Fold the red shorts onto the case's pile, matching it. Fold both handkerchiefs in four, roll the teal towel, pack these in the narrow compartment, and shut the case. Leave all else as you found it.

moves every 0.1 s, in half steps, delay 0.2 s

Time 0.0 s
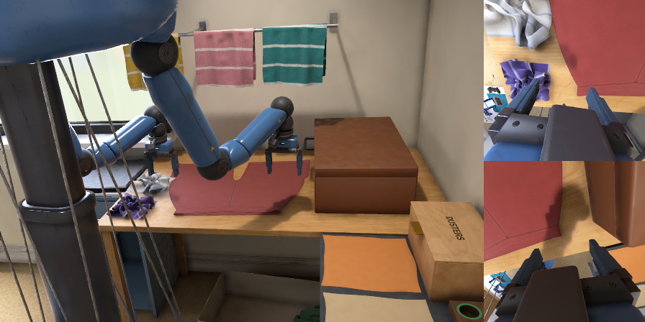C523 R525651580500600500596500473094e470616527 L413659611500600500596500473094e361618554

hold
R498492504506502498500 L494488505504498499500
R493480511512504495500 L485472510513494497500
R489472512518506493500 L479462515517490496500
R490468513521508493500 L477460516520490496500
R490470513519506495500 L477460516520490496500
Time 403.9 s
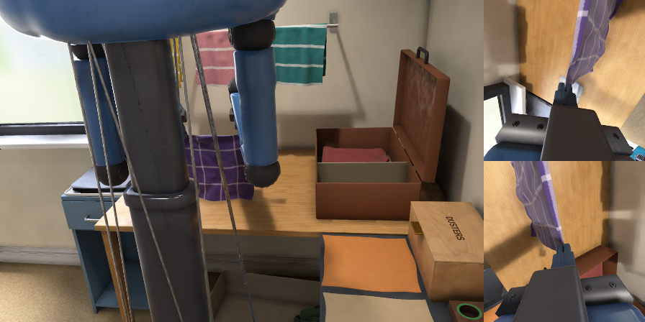C523 R494627609501587549514451586002e505617513 L436627619515587546486548414002e395617531

R508532535497500500500 L505534535497500503500
R508532538497500500500 L505532537497498503500
R508534538497500500500 L505532537
R508534538497502500500 L506532539497500500500
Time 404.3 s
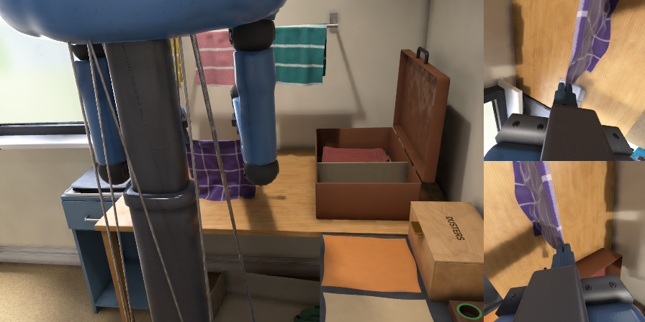C523 R495633615501588547514453587002e504617518 L437633625514588545485546413002e398617535

R507532536498502501500 L505532537
R507530536498500501500 L505532537497500500500
R508530535497500500500 L504530536
R508528535497500500500 L505528535498500501500
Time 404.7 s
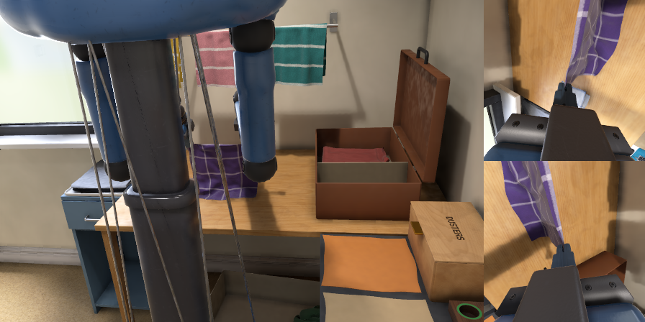C523 R496640623500589546515455588002e504617523 L438640633514589543486544412002e400617541

R507528533 L504528533498500501500
R507528533 L504528533498500501500
R507526533497500500500 L504526533
R507526533 L504526533497498500500
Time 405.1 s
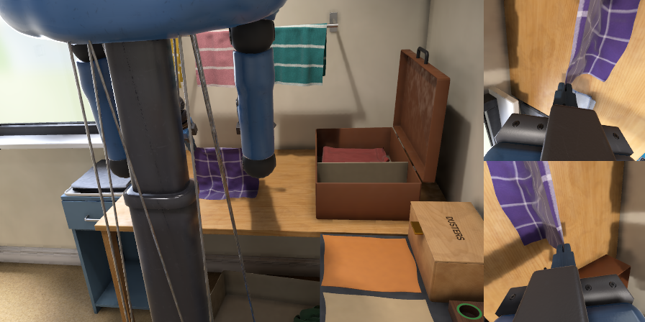C523 R497647631500590544515456589002e503616529 L439647640514590541485543411002e402617546

R507526533 L504526533
R507526533 L505526535498500501500
R508528532497502500500 L505528535
R508528532 L504528533498500501500
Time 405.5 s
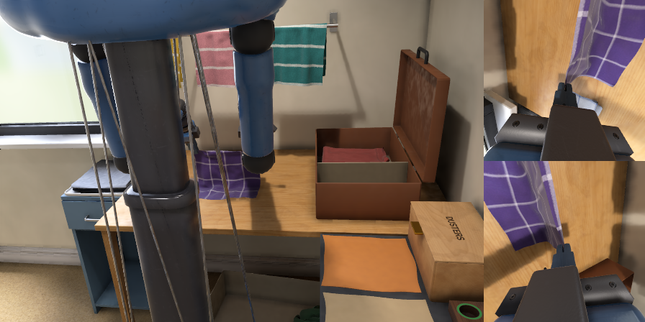C523 R498652638500590543514458589002e503615535 L441652647513591539486541410002e404616552

R507526533498500501500 L504528533
R507526533498500501500 L504526536497500500500
R508526535497500500500 L504526536
R508528535497500500500 L504526536497500500500
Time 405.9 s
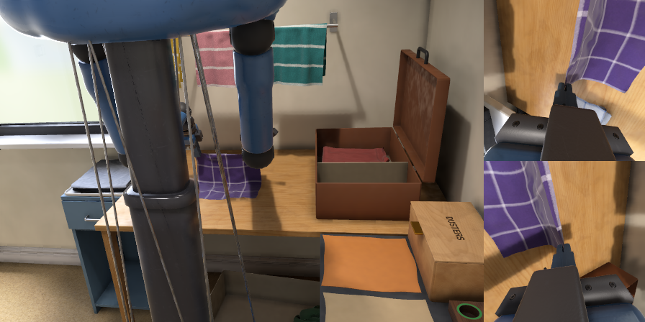C523 R500658645499591541515459590002e503614542 L442659654513592538485540409002e406614558

R507528536497500500500 L505526535
R507526536 L504526536498498501500
R508522538 L505524537
R509522539 L506520539
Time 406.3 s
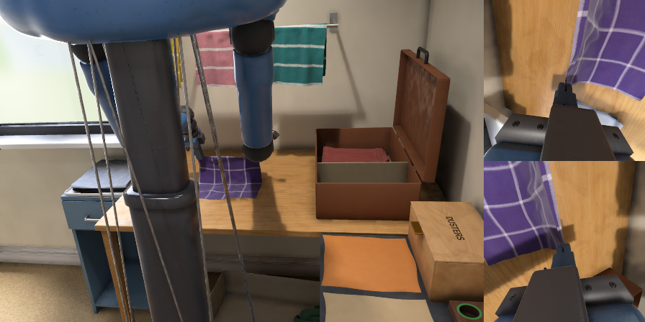C523 R501665652499592539515462591002e503611550 L443665661513592536485538409002e409611566

R509520539 L505520540500500500500
R508518538 L505518537
R506510523 L502510524
hold
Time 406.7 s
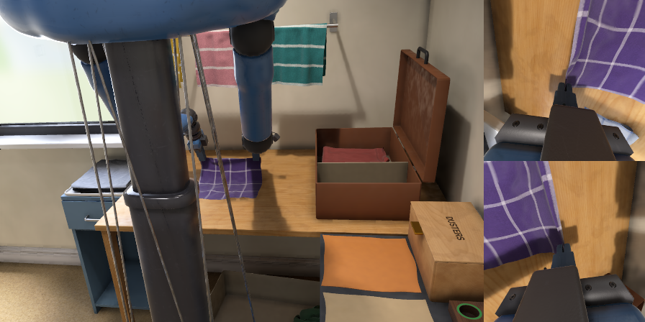C523 R502670660499592539515462591002e504607559 L444670670513593536485537408002e411608574

hold
hold
hold
hold
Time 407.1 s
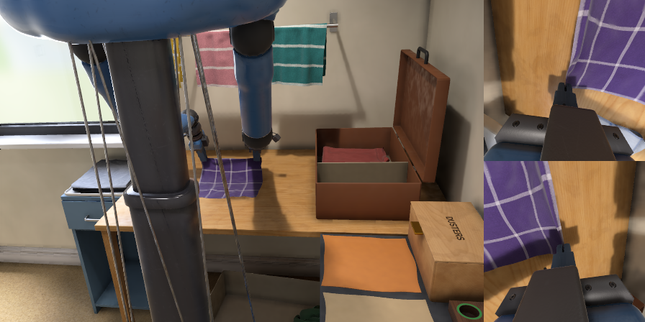C523 R502670662499592539515461591002e504607560 L445671672513592536485537408002e411607575

R500494490 L497492490
R498486476 L495484475503500500500
R496480467 L494480468
R496478467503500500500 L493480467503500500500
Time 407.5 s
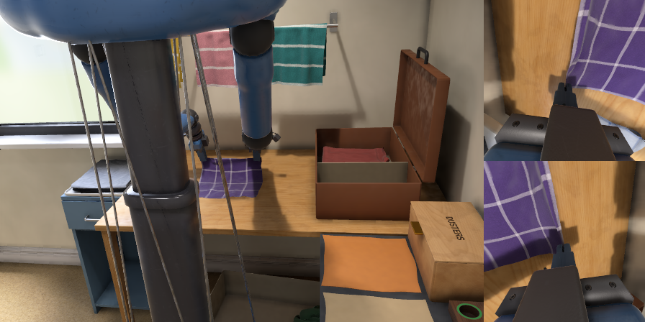C523 R502669660499592539515461591002e504608557 L444669669513592537485538409002e411609572

R497482468 L494482468504500499500
R499486470502500499500 L496484470
R497488468502500499500 L494488471503500500500
R496490467502502499500 L493490470503500500500
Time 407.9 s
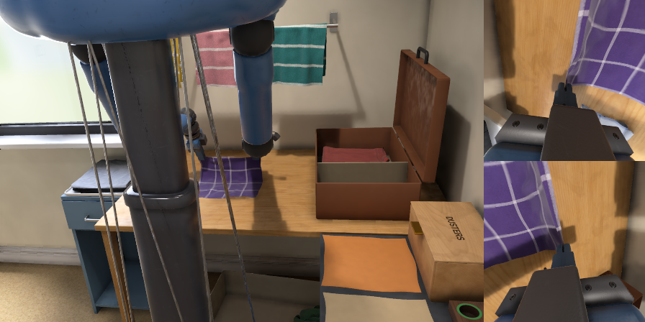C523 R501665653499591540515460591002e504612549 L444665663513591539485541410002e408612564

R496492467504502499500 L492492465503500500500
R496492467 L492492465503500500500
R496494467502500499500 L493494467503500500500
R497498468502500499500 L493498470503500500500
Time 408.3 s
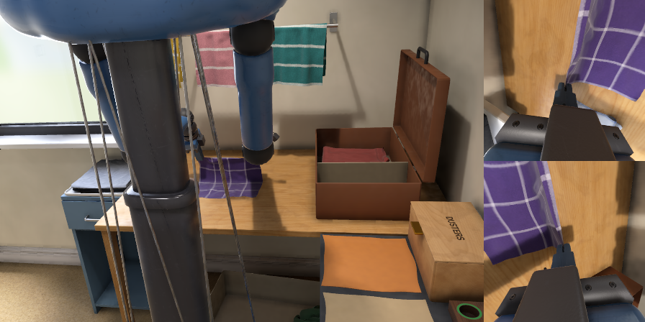C523 R500664646500590543515458589002e503614541 L442663656513590541485542411002e406615556

R496504470504500499500 L493504470502500499500
R496506470 L494506471502500499500
R497508471502500499500 L494508471503500500500
R497510471502500499500 L494510471503500500500
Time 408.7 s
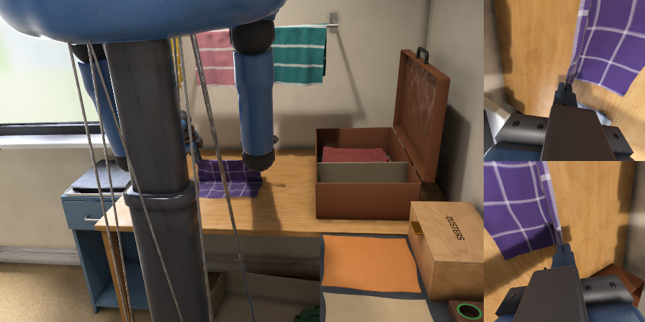C523 R499664639500590544515456589002e503616533 L441663649514590542485544411002e403616549

R497512471 L494510474503498500500
R495512473503500500500 L494512474503498500500
R497512474 L493514472503500500500
R497514474502502499500 L494514474
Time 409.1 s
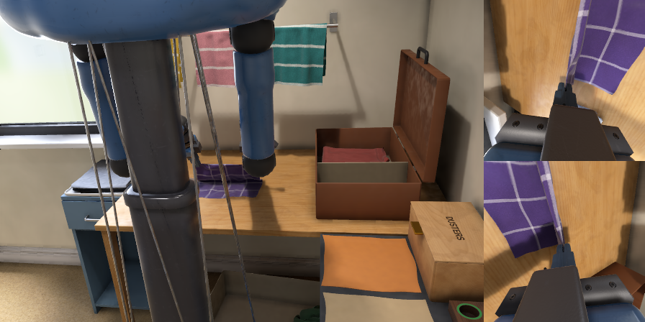C523 R498666633500589545514455588002e504617526 L440666643514589544486546412002e401617542

R497516474503502497500 L494514474502500499500
R497518474 L495516475504500499500
R498520476503500500500 L495520475
R498520478 L495522475
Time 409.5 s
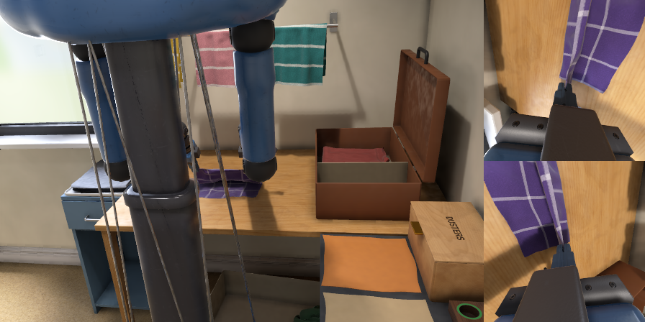C523 R497669627501588547514453587002e504617519 L439669637514588545486547413002e398617536

R498520476502500499500 L495520478502500499500
R496520477502500499500 L494522477503500500500
R496522477503500500500 L495522478
R498522478 L494522477
